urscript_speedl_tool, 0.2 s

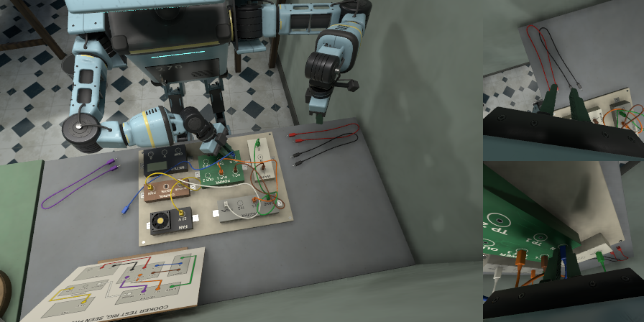R -37 869 411, 58 79 -22, 35 1 94, 11. L 265 715 478, 25 96 -9, -35 1 -94, 25. Base. Camera 932, 0 91 40, 100 0 0

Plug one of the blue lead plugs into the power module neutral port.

speedl(in_tool([0.001, 0.000, 0.002, -0.01, 0.02, 0.00]), a=5) # right
rq_move(197) # right
speedl(in_tool([0.000, 0.000, 0.000, 0.00, 0.00, 0.00]), a=5) # left
rq_move(197) # left
set_base([0.000, 0.000, 0.00])
